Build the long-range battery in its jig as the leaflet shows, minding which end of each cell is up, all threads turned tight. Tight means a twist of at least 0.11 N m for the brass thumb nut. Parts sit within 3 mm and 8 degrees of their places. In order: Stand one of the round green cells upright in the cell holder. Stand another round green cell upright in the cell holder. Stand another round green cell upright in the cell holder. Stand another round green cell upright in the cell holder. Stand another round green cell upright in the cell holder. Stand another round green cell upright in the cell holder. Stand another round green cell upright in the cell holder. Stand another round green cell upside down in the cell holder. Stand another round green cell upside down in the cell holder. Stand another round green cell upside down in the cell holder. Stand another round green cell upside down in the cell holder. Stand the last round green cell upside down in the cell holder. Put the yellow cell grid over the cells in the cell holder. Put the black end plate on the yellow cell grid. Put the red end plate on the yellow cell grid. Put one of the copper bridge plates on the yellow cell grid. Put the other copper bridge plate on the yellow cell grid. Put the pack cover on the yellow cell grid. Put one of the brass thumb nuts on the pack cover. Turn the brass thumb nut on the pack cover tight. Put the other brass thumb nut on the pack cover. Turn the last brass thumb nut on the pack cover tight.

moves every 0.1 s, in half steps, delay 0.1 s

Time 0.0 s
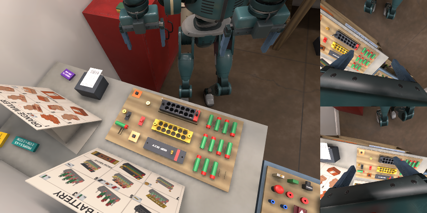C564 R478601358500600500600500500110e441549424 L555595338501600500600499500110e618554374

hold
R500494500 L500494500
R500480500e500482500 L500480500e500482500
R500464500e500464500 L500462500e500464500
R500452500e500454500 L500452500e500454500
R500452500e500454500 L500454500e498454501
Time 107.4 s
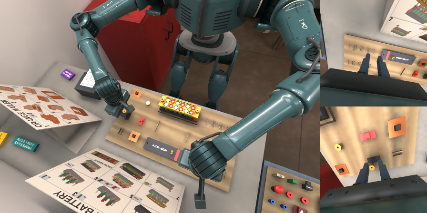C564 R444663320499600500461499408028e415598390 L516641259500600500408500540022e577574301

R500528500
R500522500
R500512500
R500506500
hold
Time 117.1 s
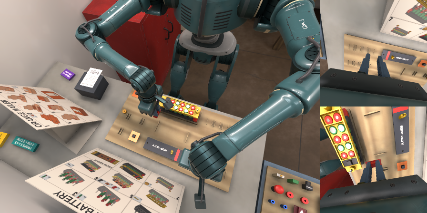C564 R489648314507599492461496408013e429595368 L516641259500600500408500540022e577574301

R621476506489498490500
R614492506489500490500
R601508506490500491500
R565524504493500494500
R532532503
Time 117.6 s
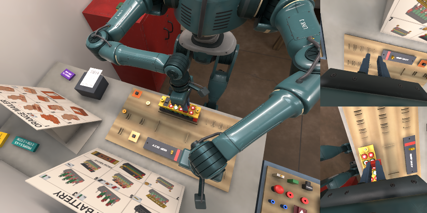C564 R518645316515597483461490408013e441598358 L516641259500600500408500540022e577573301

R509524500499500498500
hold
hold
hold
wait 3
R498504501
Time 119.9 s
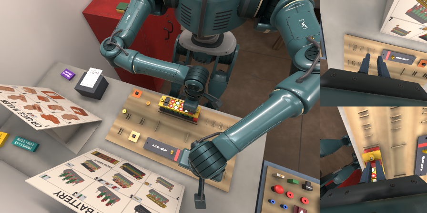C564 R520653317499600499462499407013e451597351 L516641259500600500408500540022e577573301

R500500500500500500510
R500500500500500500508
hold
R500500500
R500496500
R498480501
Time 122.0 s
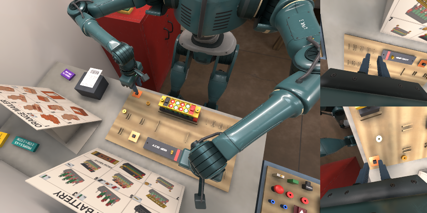C564 R455658351499600500460499409028e408595411 L516640259500600500408500540022e577574301

R490526502
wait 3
R500500500
hold
hold
R500510500
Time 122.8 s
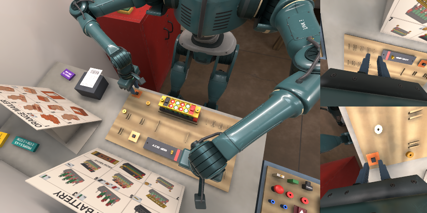C564 R453663352499600500460499408028e408596412 L516641259500600500408500540022e577574301

R502520499
R502526499
R500526500
R500524500
R500520500
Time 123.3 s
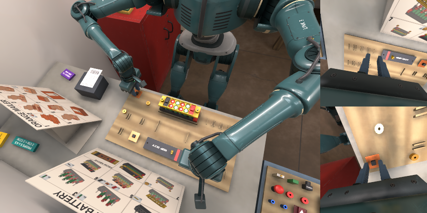C564 R453669352499600500460499409028e409598411 L516641259500600500408500540022e577574301

R500514500
hold
R500502500
R500500500500500500472
hold
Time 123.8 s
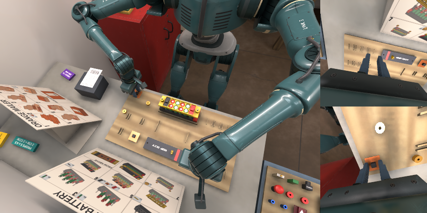C564 R453671352499600500460499408022e409599411 L516641259500600500408500540022e577574301

hold
hold
hold
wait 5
R499480498
R505458496500496500500
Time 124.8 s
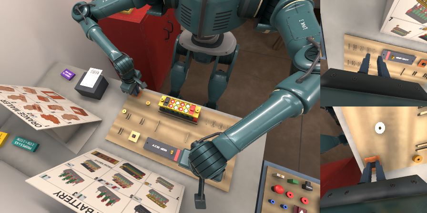C564 R453671352499600500460499409013e409599411 L516641259500600500408500540022e577574301

R523434488499482498500
R546422475497466499500
R570420460496446500500
R588428452495432498500e520478408
R598438446493422499500
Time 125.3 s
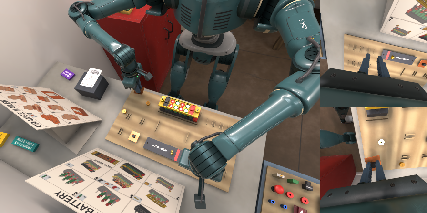C564 R464652345500600497489497401013e411594398 L516641259500600500408500540022e577574301

R604448443492418501500
R608460441492416501500
R609468439490416502500
R609480439488414503500
R606494442488418503500
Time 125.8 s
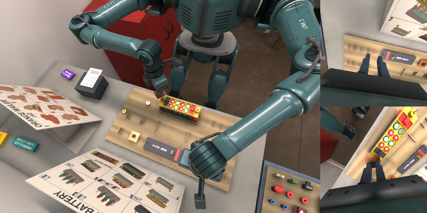C564 R492641330503600491560491421013e426590370 L516641259500600500408500540022e577574301

R593516448489428505500
R575534456491442504500
R545544473495464502500
R519544489496484500500
R504528498
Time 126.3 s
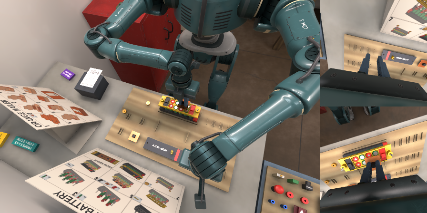C564 R512647320505599487592490462013e439594358 L516641259500600500408500540022e577574301

R498510501500500500500
R498502501
hold
R500500500500500500500
hold
hold
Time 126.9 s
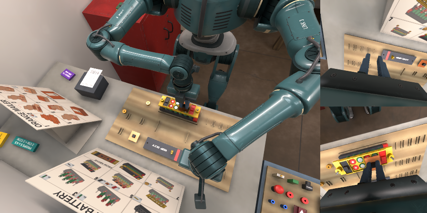C564 R512650320505599486592490463013e439595358 L516641259500600500408500540022e577574301

R501506502
R501510502
R501512502
R499510503
R498506505
R496502511
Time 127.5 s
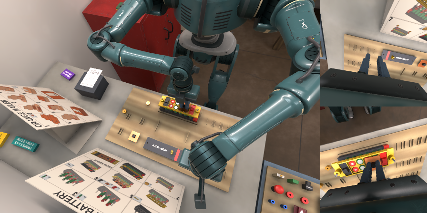C564 R512652320505599486592490463013e439596359 L516641259500600500408500540022e577574301

R497502508505498502500
R499502503513498505500
R499504503518500507500
R499504503517500508500
R500504500511500506500
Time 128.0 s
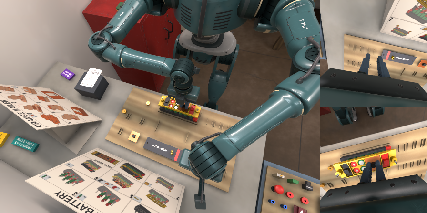C564 R512653321502600495592496462013e442596356 L516641258500600500408500540022e577574301

R502504499508500503500
hold
hold
hold
R500500500500500500510
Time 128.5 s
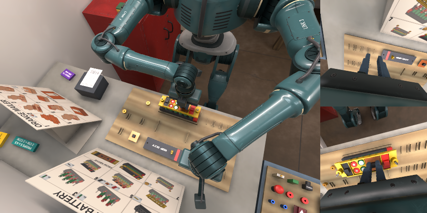C564 R512653321500600499593500462013e444596355 L516641259500600500408500540022e577574301

R500500500500500500508
hold
hold
R497490499
R494474496
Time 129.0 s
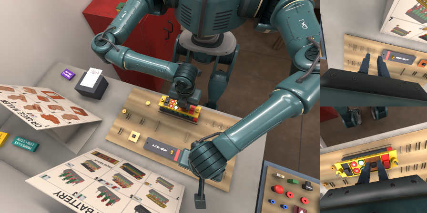C564 R512653321500600499593500462021e444595355 L516641259500600500408500540022e577574301

R473462488
R440464474
R411474461500498500507
R394490453
R386502450500500500500
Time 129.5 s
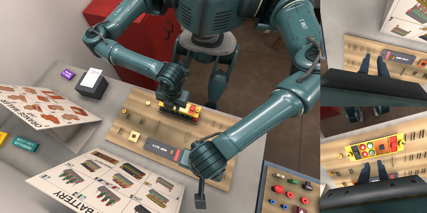C564 R495646313500600500593500463028e435591361 L516641259500600500408500540022e577574301

R385512448
R386520450
R386528450
R394536453
R404546457
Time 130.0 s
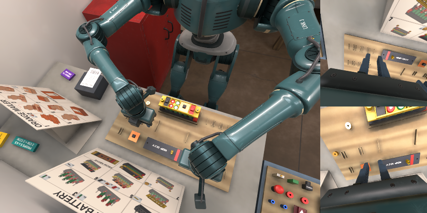C564 R465651300500600500593500462028e429593367 L516641259500600500408500540022e577573301

R426548467
R454544479
R480532489
R494514496
hold
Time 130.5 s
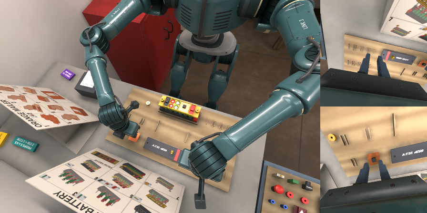C564 R454661295500600500593500463028e430597366 L516641259500600500408500540022e577573301

R500500500
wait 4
R502510499500502500500
R504520498
R502528499
R500528500501500502500
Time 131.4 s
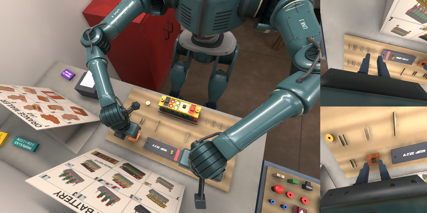C564 R454663294500600500592500462028e431598366 L516641259500600500408500540022e577574301

R500526500
R502522499
R500514500
R500506500
hold
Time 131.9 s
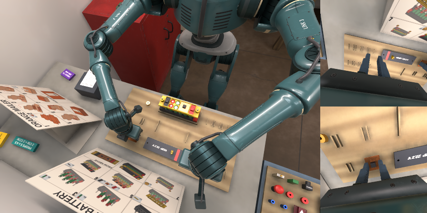C564 R454669294499600500592501462028e432601366 L516641259500600500408500540022e577574301

R500500500500500500472
hold
hold
hold
hold
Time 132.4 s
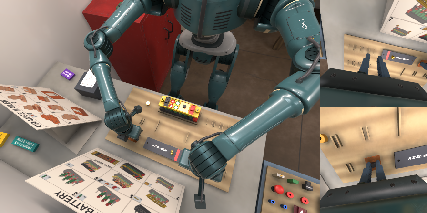C564 R454669294499600500592501462013e432601366 L516641259500600500408500540022e577574301

hold
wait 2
R501482502
R506464504
R526444515497500499500
R551436530497500497500
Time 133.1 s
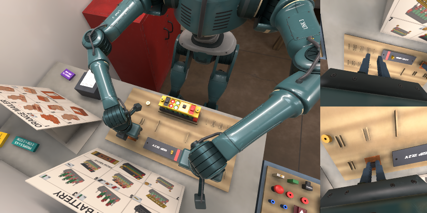C564 R457662296499600500592501462013e430598367 L516641259500600500408500540022e577574301

R572434545496500495500e479466516
R587442553494500496500
R596450558494500496500
R599458561494500496500
R600468563494500496500
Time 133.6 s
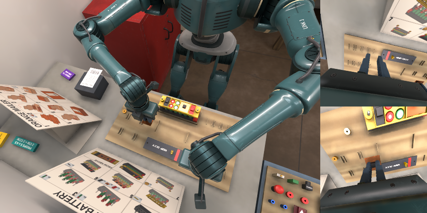C564 R478648310502600493592496462013e426591370 L516641259500600500408500540022e577574301

R600478563494500496500
R596492558493498494500
R584508552494498496500
R555524535497500497500
R525532517497500499500
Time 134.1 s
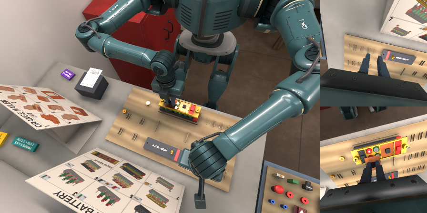C564 R500647324505599487592491463013e430592366 L516641259500600500408500540022e577574301

R507522506
hold
hold
hold
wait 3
R499506498
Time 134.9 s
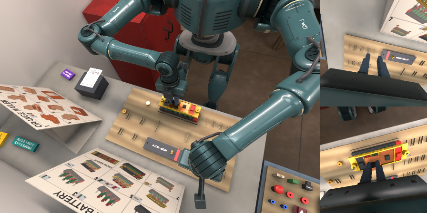C564 R501650324505599487592490463013e430594366 L516641259500600500408500540022e577573301

R501510497499502498500
R502512499
R499510503
R497506508
R498502510501500502500
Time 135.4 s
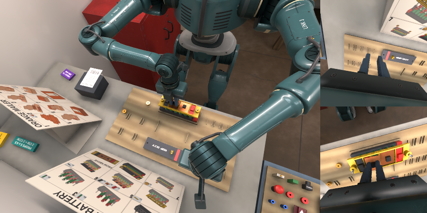C564 R501652325506599486592489462013e430595367 L516641259500600500408500540022e577573301

R499502507506500504500
R499504503513500505500
R499506503518500505500
R501506502516500506500
R500506500513500505500
